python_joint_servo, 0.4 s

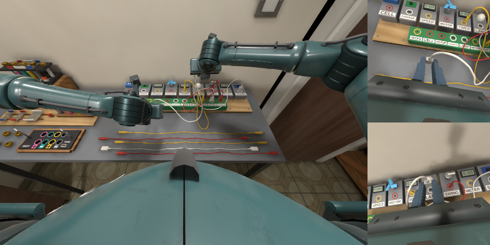R joints 94 23 -101 88 51 -65 75, 637 -79 146, 70 -1 -72, 2 -100 3, 16. L joints 91 41 -107 131 36 -81 96, 451 122 102, 68 -1 -73, -6 -100 -4, 16. Torso joints 368. Base. Head 0 52. Camera 105 0 469, 62 0 -79, 0 -100 0
right.servo_j([1.646, 0.409, -1.762, 1.530, 0.891, -1.143, 1.308])
right.gripper.move(0.016)
left.servo_j([1.590, 0.711, -1.862, 2.292, 0.633, -1.421, 1.672])
left.gripper.move(0.016)
torso.move(0.368)
base.move(0.000, 0.000, 0.000)
head.move(0.002, 0.906)

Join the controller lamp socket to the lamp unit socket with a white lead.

right.servo_j([1.549, 0.379, -1.810, 1.487, 0.755, -1.079, 1.429])
right.gripper.move(0.000)
left.servo_j([1.554, 0.687, -1.860, 2.293, 0.558, -1.447, 1.761])
left.gripper.move(0.000)
torso.move(0.371)
